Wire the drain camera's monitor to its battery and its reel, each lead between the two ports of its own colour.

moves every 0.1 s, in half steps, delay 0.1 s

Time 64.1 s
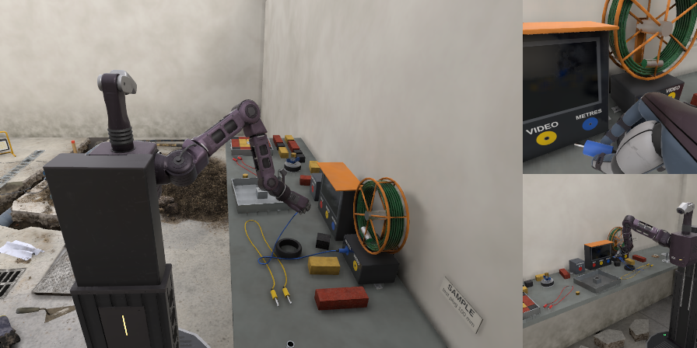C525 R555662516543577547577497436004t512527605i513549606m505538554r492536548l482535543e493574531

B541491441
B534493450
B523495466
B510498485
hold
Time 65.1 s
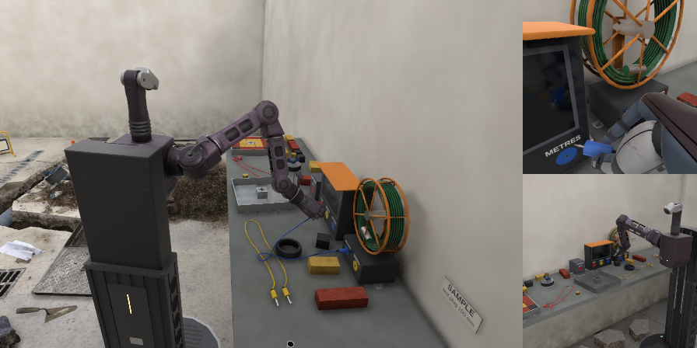C525 R565663508550577540566496425004t512527605i513549606m505538554r492536548l482535543e506574532

hold
R508512512499512498500t503511497
R519526521496524498500
R524532525495536496500
R522532519492544495500t501512496
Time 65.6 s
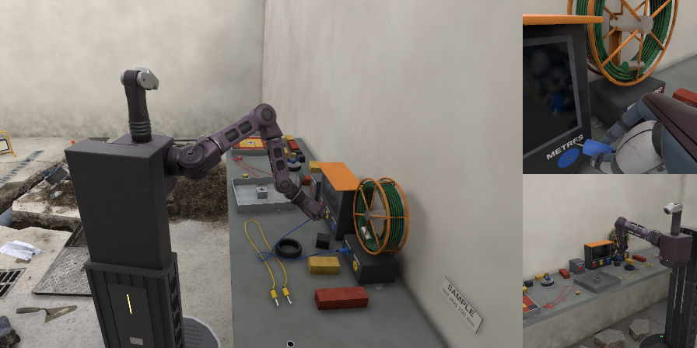C525 R569668511558577528551493414004t514526605i513549606m505538554r492536548l482535543e502581541

R514530515492548495500
R508528512493548497500t501514496i502487496m500500499
R499532517496544498500t501516495i502485495r499500499
R491538523496540498500t502518494i503483494e400702522
R488540518494532499500t502519493i503481492l500500499
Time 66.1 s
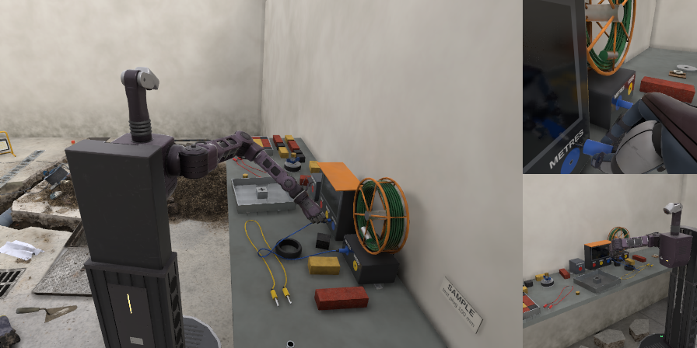C525 R571676515565576503518488402004t513527605i513549606m505538553r491536548l482535543e478622559

R493534504494524499500t502520493i503480492
R499520498t502517494i499481492
Rt506512497i493487495m500500499
R499498498t509508498i493490496
Rt509508498m500500501l500500501
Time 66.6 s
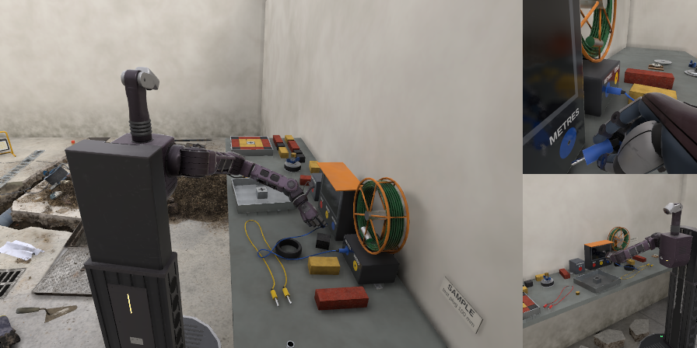C525 R570680516565576494508486401003t509528605i517548607m505538553r491536547l482535543e476634556

Ri498489496
Ri500490497r500500501
hold
R498496497
R499496496
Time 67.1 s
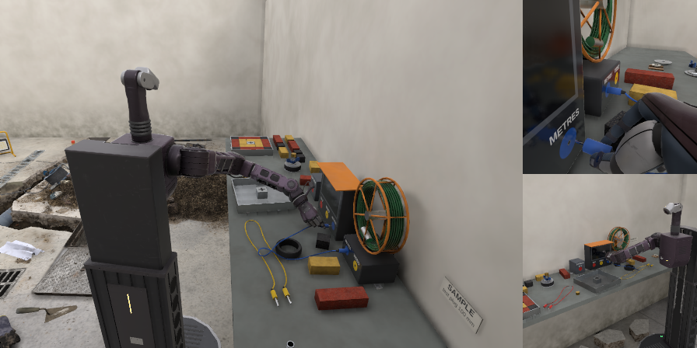C525 R570680515565576494508486401004t515527605i513550607m505538554r491536548l481535544e476634556

Rt500511497i502489496l501500500
hold
hold
hold
hold
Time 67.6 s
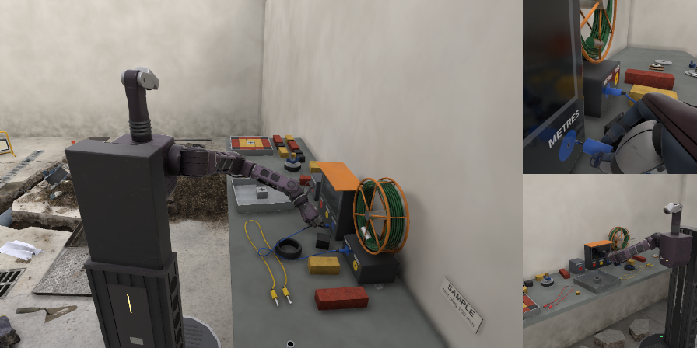C525 R570680515565576494508486401004t514527605i513549606m505538554r491536548l482535544e476633556

hold
hold
R500502500499494503500
R503504501499488506500
R504504499501490504500t500511497
R504502499
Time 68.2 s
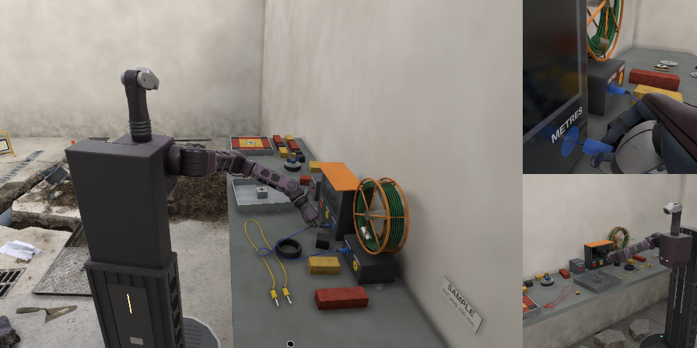C525 R571681516563578498514486402004t514527605i513549606m505538554r491536548l482535544e477632556

R504500499
R504498499
R504498499
R504498499
R503498501
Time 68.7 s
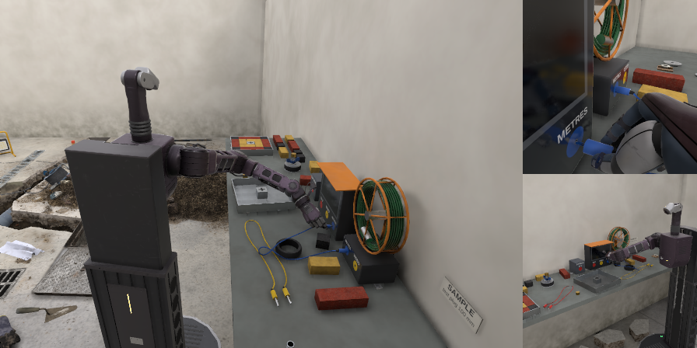C525 R573681516563578498514486402004t513527605i513549606m505538554r491536548l482535544e479632556

hold
hold
R506498501t501514496i502485495
R509496503t502520493i504479491
R513498506t503526489i505473487
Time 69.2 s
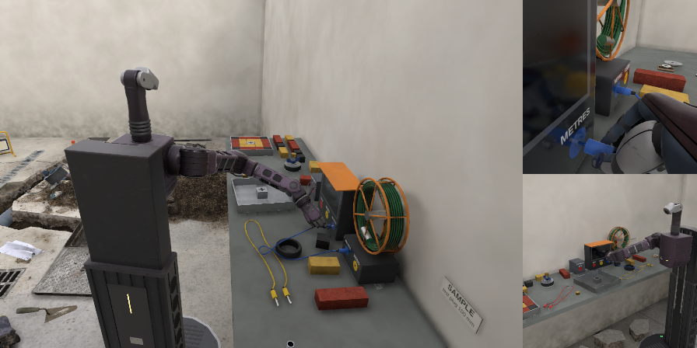C525 R574681516563578498514486402003t512528605i513550606m505538554r491536548l482535544e479632555

R516500506t504528487i506470484m500500499r500500499
R519500507t506530486i507467482l500500499
R516500506
R514500507
Ri507468483
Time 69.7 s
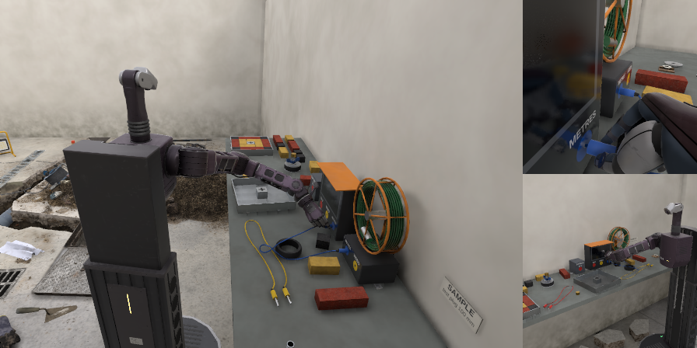C525 R575681516563578497513486402002t510529604i513550606m506538553r491536547l482535543e481633554

hold
hold
R504502502t504515495i503482494
R496502498t501500500i500499500
R486504497t500498500i500502500
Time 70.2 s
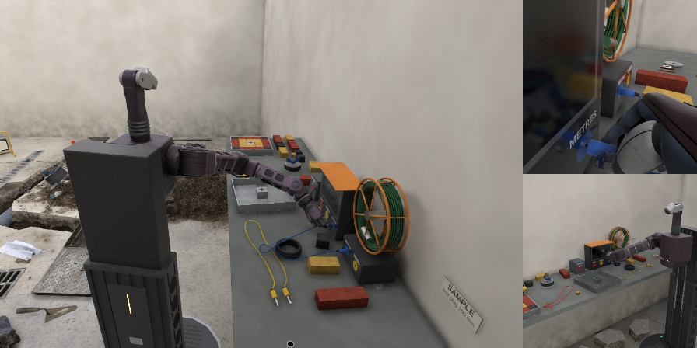C525 R575681516563578498514486402003t510528605i513551607m506538553r491536547l482535543e481632555

R479504497501500497500t500496500i500504500
R471504495499502496500t500493500i500508499m500500502r500500501l500500501
R471502495499502496500i500506498m500499504r500499504l501498502
R481500496501502497500t502497500i500503499m500499503r500499503l501498504
R492500498t502501500i500499500m500499506r500499506l500499503
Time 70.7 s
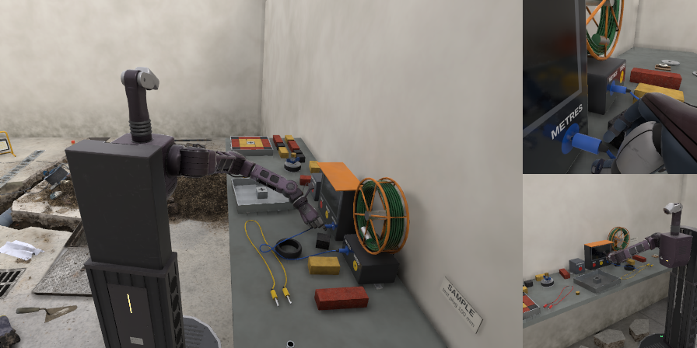C525 R570682516565576497513486402014t511521605i513558605m506537556r491535550l482533545e476633556

Ri500498500m500500505r500499504l500500502
Rm500500505r500499504l500501503
Rm500500502r500500502
Rt500506500i500495500m500500502l501500503
R501498497r500500501
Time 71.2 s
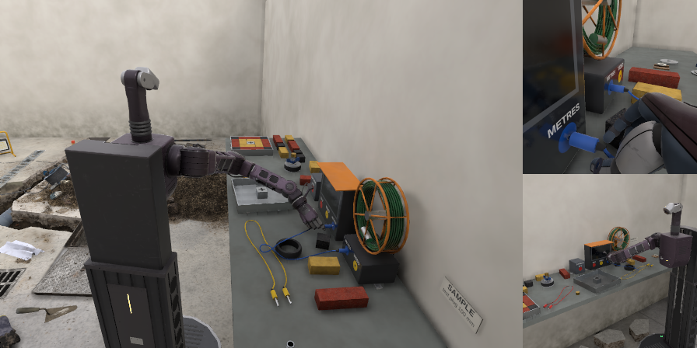C525 R570682516565576497512486402009t512524605i513555605m506536562r491534555l482534549e475633556

Rt500506500i500495500
Rt500506500i500494500
Rt500505500i500495500
Rt500505500i501494500
R500500500t500506499i501494499
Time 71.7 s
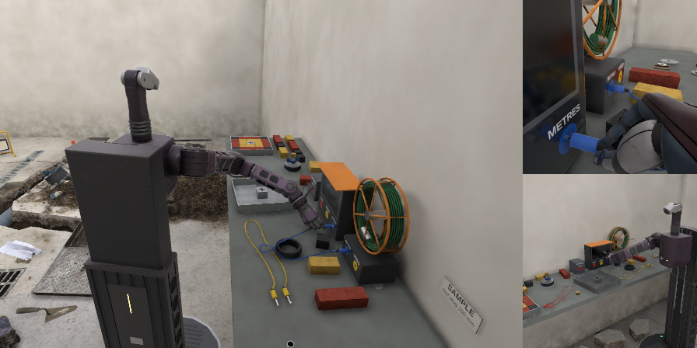C525 R570682515565576497512486402000t512531605i513548606m506536563r492534556l482533550e476633556

R505500504
R509498506t501512496i502488496m500500498r500500498l500500499
R512498507t502516494i503484494m500500497l500500498
R514500507t503518493i504481492r500500497
R517500508t504519492i504479491m500500497l501500498
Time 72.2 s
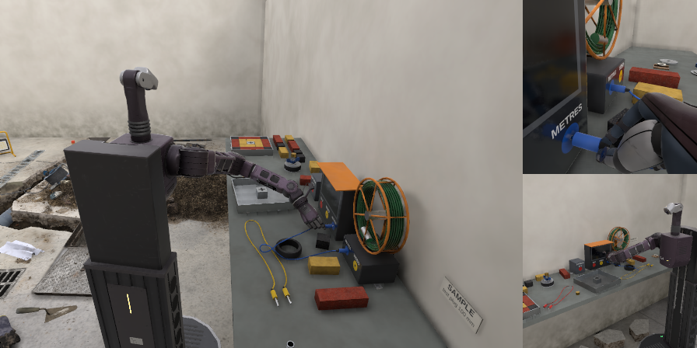C525 R571682516565576497511486402000t511535604i513548606m506537560r492534554l482533548e477634555

R520500509t504520491i505477489m500500497r500500498l501500498
R524500511t504521490i505475488r500500498
R524500511m500500497r500500498l500500498
R519502507r500500498l500500498
Rm500500497r500500498
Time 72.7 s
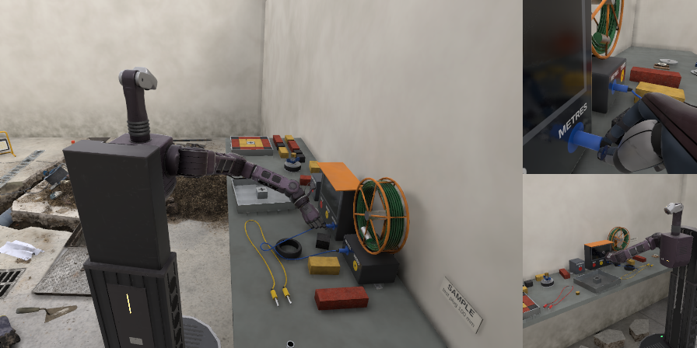C525 R572682517564576496511486402000t511536604i513548606m506537556r492534551l482533546e478635555

hold
Rm500500498r500500498l500501498
R516500506t504519491i505476489m500501498r500501498
R508500502t503517492i504478490
R499500496t503516493i504479491l500501499
R496500493t503515494i504480492r500501499
R491500494t502514494i503482492
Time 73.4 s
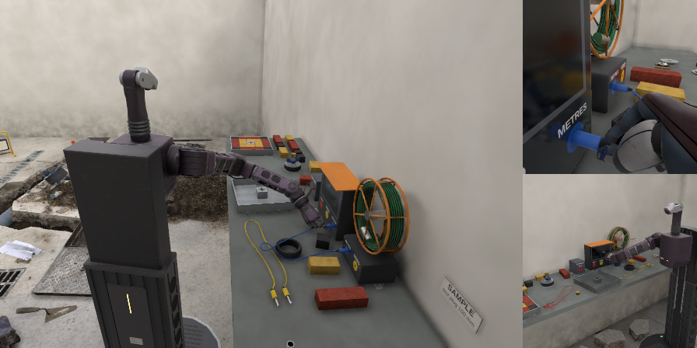C525 R572682516565576497512486402000t512536604i513547606m506538553r492534548l482535543e477634555

Ri503483493
Rt501512495i502486494r499501499
Rt500511496i500488495
Rt500512496i501486495
Rt500513495i503486494r500501500
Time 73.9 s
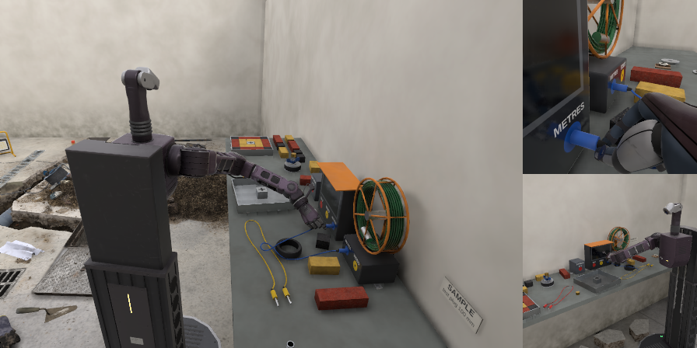C525 R571683516565576497512486402000t514535604i514546606m506538553r491536547l482535543e477634556

Rt500510496i502489496l500500501
Rt499497499i500502499m500499504r500500503l500500502
Rt498482500i498515500m500499507r500498507l501498505
Rt498478500i498521499m499500507r500498505l501498506
Rt498479500i498520500m499500505r500499503
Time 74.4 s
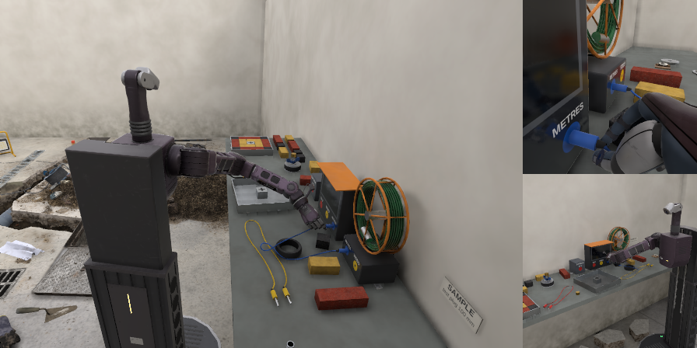C525 R571683516565576497512486402012t513522605i514557606m506537559r491534552l482533547e476634556

Rt499489500i498511500m500500504r500500502l500499503
Rt500496500
Ri500500499r500500502l500500501
Ri500499500
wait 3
R496498498
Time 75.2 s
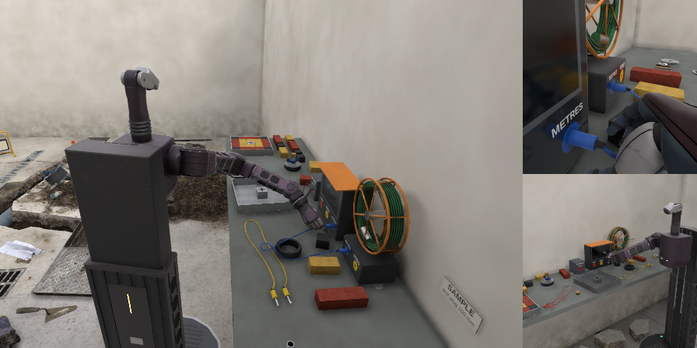C525 R571683516565576497512486402028t513511605i512567606m506537563r491534555l482533550e476634556

R492498498
R484484498
R475458495
R463436483502508499500
R448422464502522499500
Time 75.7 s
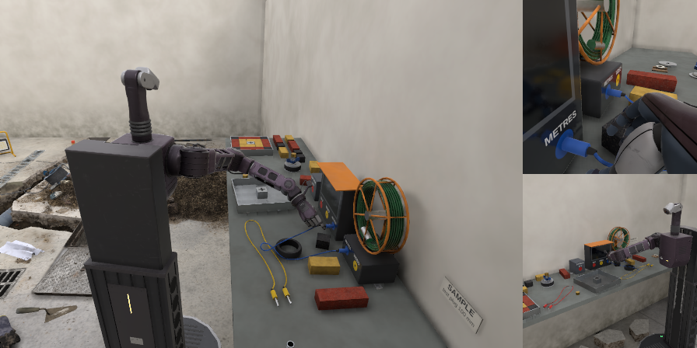C525 R567675514565576497511486401028t513511605i512567606m506537563r491534555l482533550e473627560

R440428444503536501500
R439446428504544499500
R443466416504550499500
R449480414504554499500
R454488418503556498500
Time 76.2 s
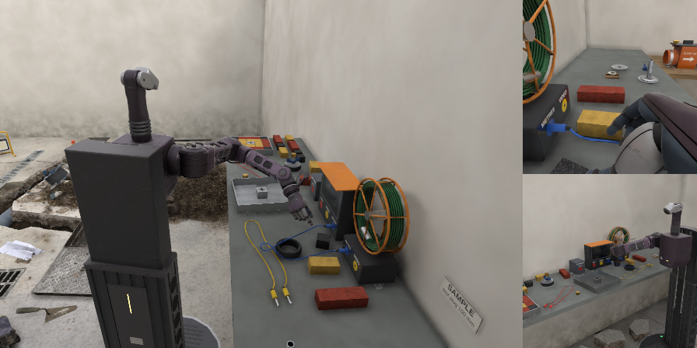C525 R552663496560576475473490404028t513511605i512567606m506537563r491534555l482533550e473620561

R457494423503554498500
R459498422503552498500
R459498422503552498500
R460500421505554497500
R460500421505554497500
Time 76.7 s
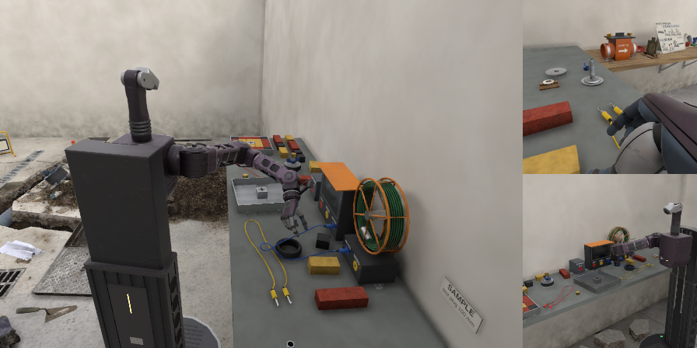C525 R540663473542576451428495430028t513511605i512567606m506537563r491534555l482533550e485621556

R457502416502554496500
R456506414502552496500e566516450
R455520408502550496500
R455538405502548496500
R463554417501538497500
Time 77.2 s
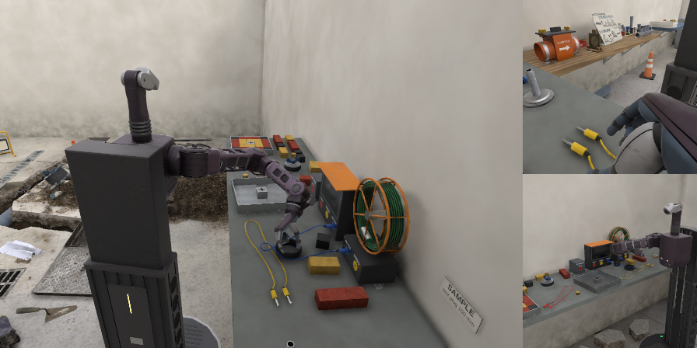C525 R529667452522576439407499465028t513511605i512567606m506537563r491534555l482533550e502625542

R476566441501522497500
R487566465501510497500
R494556483
R497536495
R499516498
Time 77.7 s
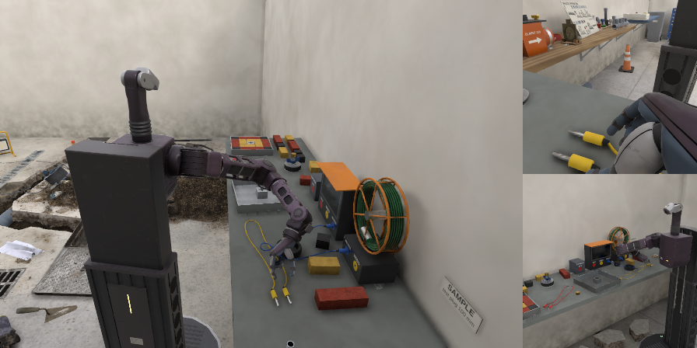C525 R526682443516576437403500475028t513511605i512567606m506537563r491534555l482533550e507633533

R498504501
hold
hold
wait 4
R502508489t500505500i501495500
R506518477501498502500
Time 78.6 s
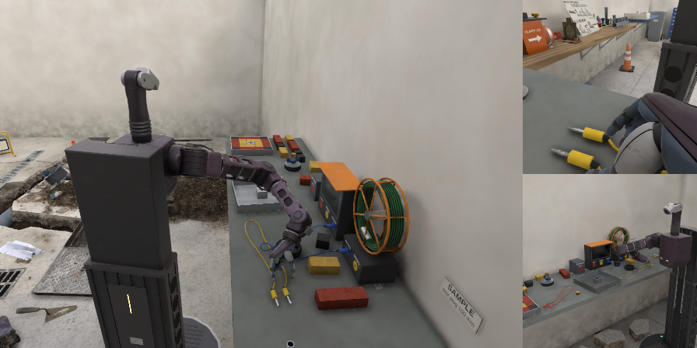C525 R526683443517576438403500475027t513512605i512566606m506537563r491534555l482533550e507633532

R508526471t500505500i500494500
R507530474t500504500i500494500
R504530483t500504500i500494500
R500524493t500504500i500493500
R497512499t500504500i500494500
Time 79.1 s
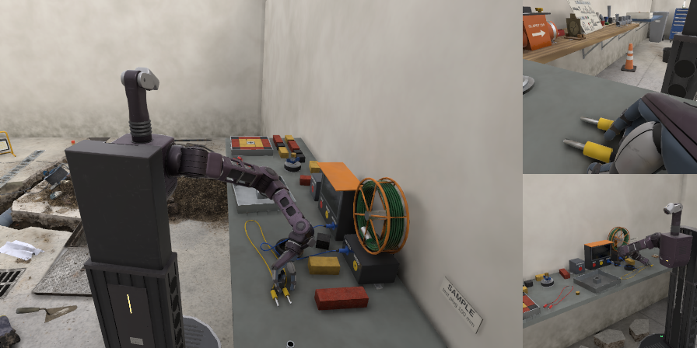C525 R528690437516577438403500474016t513519605i513557606m506537563r491534555l482533550e509637526

Rt500504500i500493500
Rt499505500i500493500
Rt499505500i500493500
Rt499505500i501492500
Rt499505500i501492499
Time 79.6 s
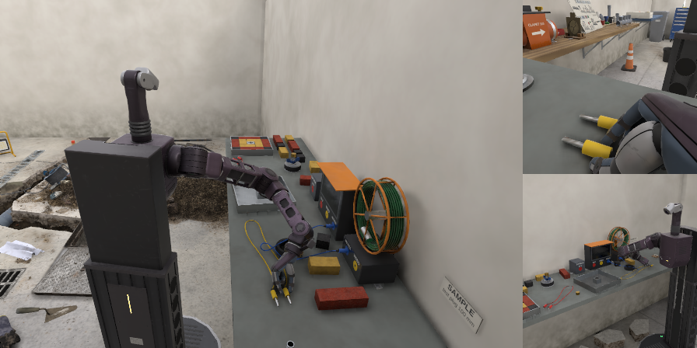C525 R528690437516577438403500474007t513524605i513549607m506537563r491534555l482533550e509637526

Rt500503499i501494498
R498502501t500510497i502488496m500500498r500500499l500500499
Rt501516495i503483493m500500497r500500498l501500498
Rt501519493i503483492
Rt500518494i503485493m500500497r500500498l501500498
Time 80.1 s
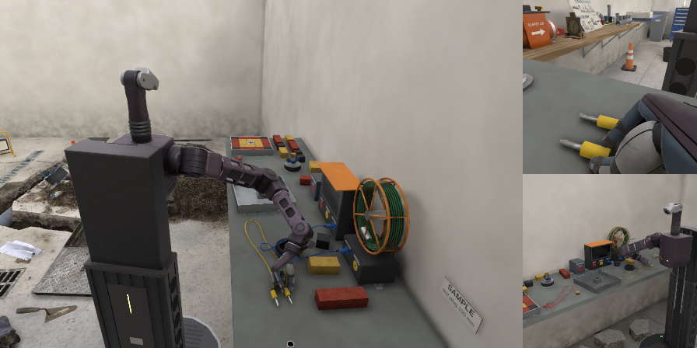C525 R528690437517577438403500474005t514523605i514545606m506537560r491534553l482533549e509638526

R500494500m500500497r500500498l501500498
R498482501r500500498
R496462501500498500500t501515496i503485494m500500497r500500498l500500498
R493442500500496500500t501510497i502490496r500500498l500500498
R483424499502484499500t502508498i501492497m500500497r500500498
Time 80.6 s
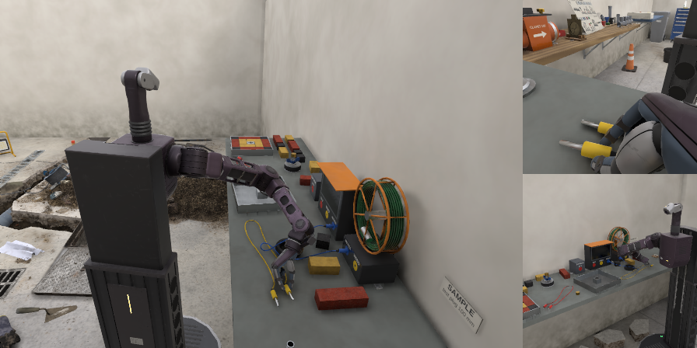C525 R528684437517577439404500473004t512525604i515547606m506537556r492534551l482533546e510634528

R469414501504466499500r500501498l500501498
R464418504504452499500m500501498e484432553
R474432507503446501500t502510497i501490496
R492450513504446502500t502512497i502488496r500501499l500501499
R508466516505446504500t502514496i502486495m500500499
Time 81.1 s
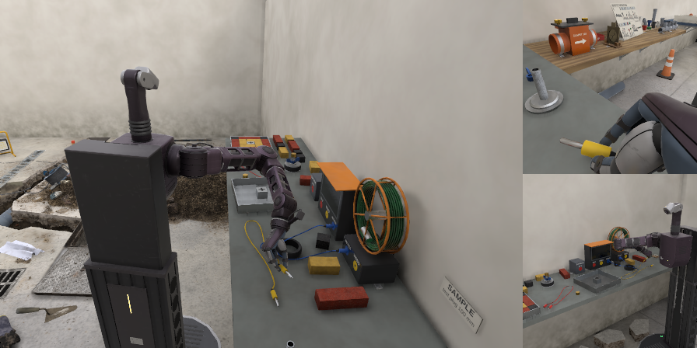C525 R523666439539579453422502438005t513525604i514547606m506538554r492535549l482534544e508615538

R523478516505446504500t502515495i502485494r500501499l500501499e500450507
R537486517502446503500t501513496i501486494r500501499e489508512
R556492521502444503500t501508498i501492497e484546513
R574498526503442505500e487556506
R592504528505442504500t501509498i501491497m500500501e497550492
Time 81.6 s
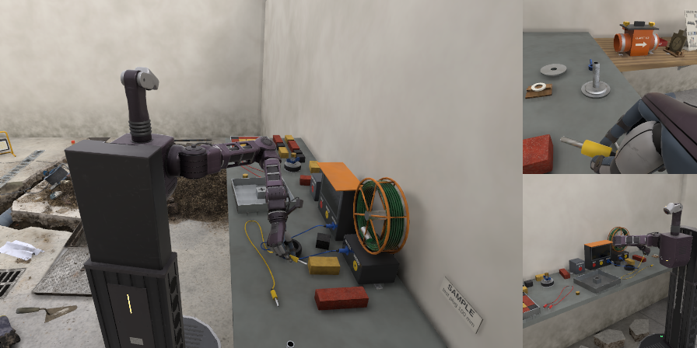C525 R535663445553582479459503409005t513525604i513547606m506538553r492536547l482535543e506615541

R607510528505444504500t501511497i502489496
R616516527502446503500t501513496i502487495m499500500e507560474
R619526530502450503500t502514496i503485495m500500499e505578463
R608538527502458503500t502516495i503484494e508570457
R588548522502468503500t502517495i503482493e510550457
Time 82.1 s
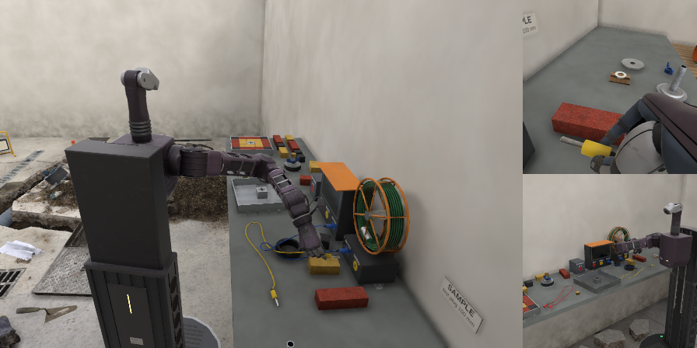C525 R564668453553585505502504400005t514525604i515547606m505538553r492536547l482535543e507630534

R564552514501480502500t502517494e505548461
R536550508e497544473
R517536504
R504516502t502514496i501485494
Rt502509498i500490496
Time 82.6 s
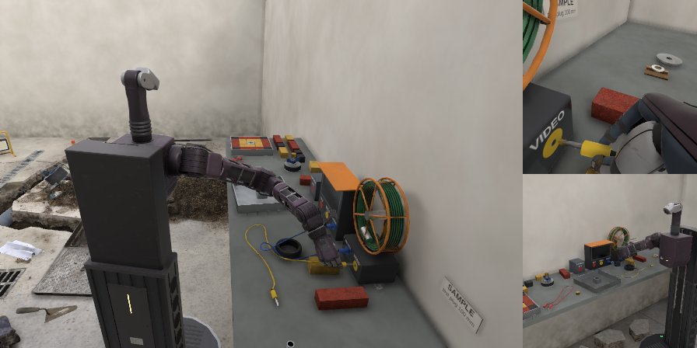C525 R574678455552585510511505401004t513525604i514547606m506538553r492536547l482535543e507638528

Rt502508498i500491497
Rm500500501
R497500499i501492497
R501504502501498502500r500500501
R506506506501498504500
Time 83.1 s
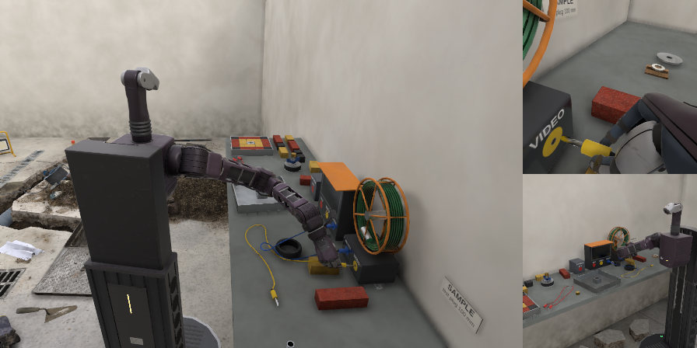C525 R574679455552585510511505401005t514525604i513547606m506538553r492536547l482535543e507638528

R506504506
R505500504
R503500501501500497500
R503502501500500493500
R503506501501500487500
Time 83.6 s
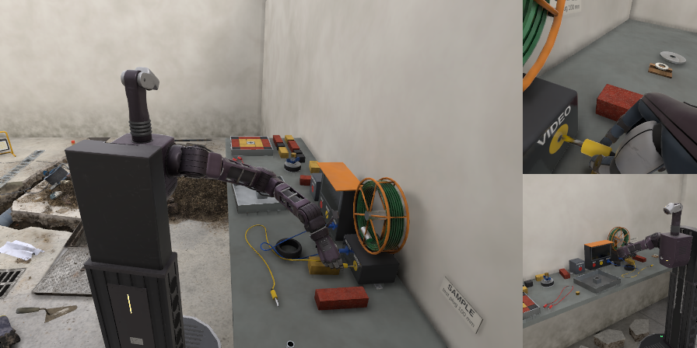C525 R575680456552585511512505401005t514525604i513547606m506538554r492536548l482535543e508638528

R503508501502500482500e483530496
R500506500502500484500e485526495
hold
hold
hold
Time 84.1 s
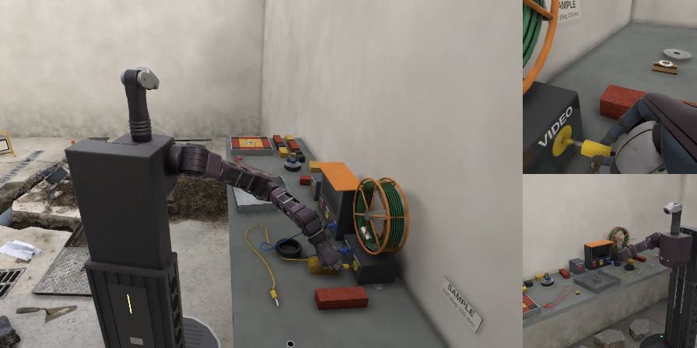C525 R576681456559580511512505401005t514525604i513547606m506538554r492536548l482535543e505642527

R504498502t500512497i502487496l500500501
R508500505t501514496i503485495r500500499
R510500505t501515496i503485494l500500499
R511500502m500500499l500500499
R511498502i501485494
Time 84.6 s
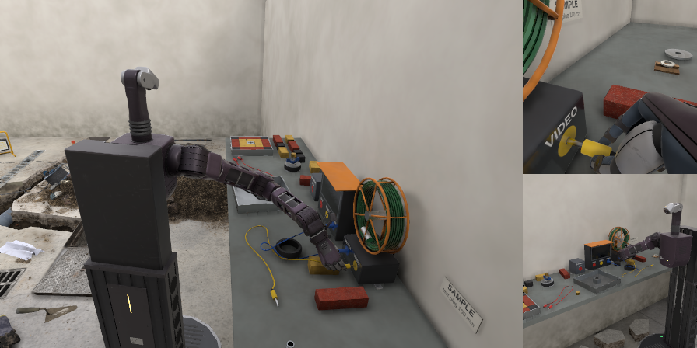C525 R578681456559580511512505401005t513525604i515547606m506538553r492536547l482535543e506642527

R514498503t502517494i501482492
R516500506500500500500t504520493i503479491
R517502508t506523491i504477488
Rt507525490i503474486
R505500504t507528488i506472485
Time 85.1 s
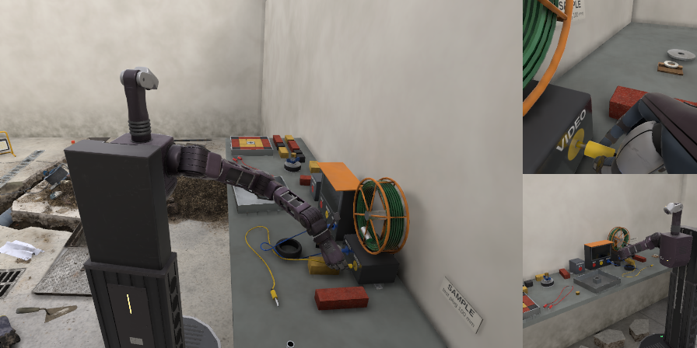C525 R580681457559580511512505401004t511526604i513547606m506538553r492536547l481535543e507641526

Rt508529487i506471484
hold
hold
R501500502t504515495i503484494
R497502499t500499500i500499500
R487504499501500497500t500497500i499502500
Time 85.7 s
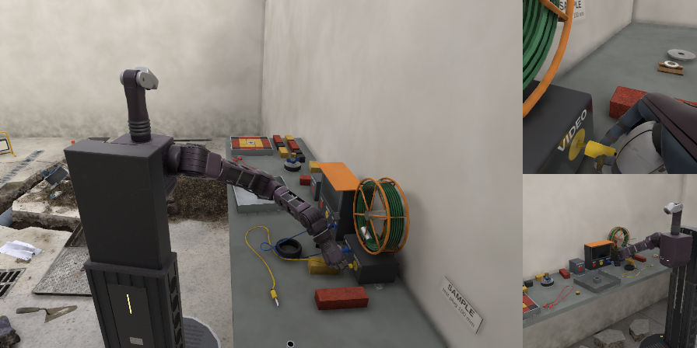C525 R580681457559580511512505401004t511526604i515548606m506538553r492536547l481535543e507641526

R478504500501500494500t500496500i498504499
R471504500502500492500t500495500i498509499m500499502r500500501l500500501
R471502500500500493500i499509499m500498504r500499504l501498502
R481500500499500496500t501500500i499505499m500499506r500499503l500499503e484522501
Rt499502500i500501500m500500504r500498505l501498504
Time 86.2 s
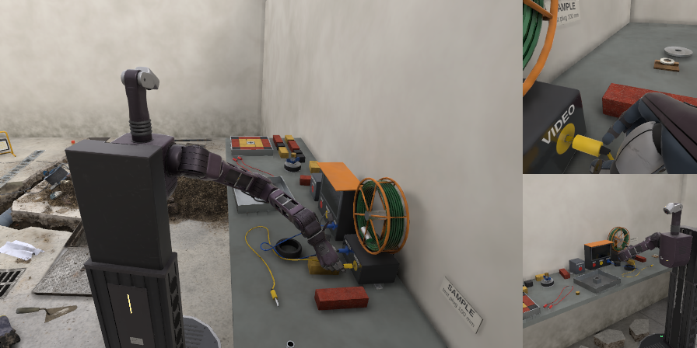C525 R576682457563577511512505401013t514521604i513556605m506536555r492535549l482534544e502646528

Rm500500502r500500503l500499504
Rt497502500m500500502
R497500499i500499500r500500502l500500502
hold
Rt498505500i500494500m499501503r500499502l501500502
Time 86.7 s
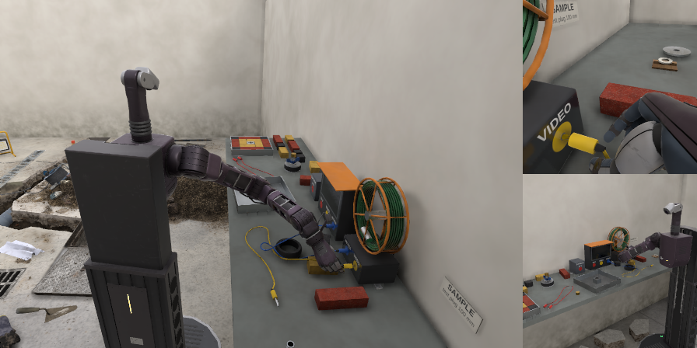C525 R575682457563577512512505401011t514523604i513556605m506536559r492535554l482533549e502647528

R500500500t499504500
R501500502t499504500i501494500e497510495
Rt499504500i501494500m500500501
Rt499504500i501494500
Rt499504500i500494500
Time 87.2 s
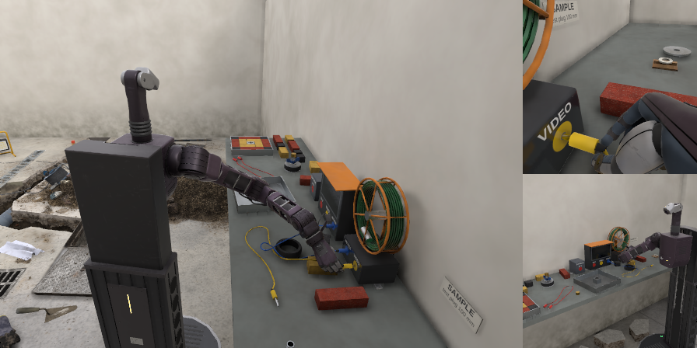C525 R576682457563577511512505401002t513528605i514549606m505537562r492534555l483533550e501648527

R500498500t499505500i500494499
R504498502t499505500i500496499
R509498503t500506499i500498499e499506491
R513500506t501506498i501493498
R515502509t502514495i503484494m500500498r500500498l500500498
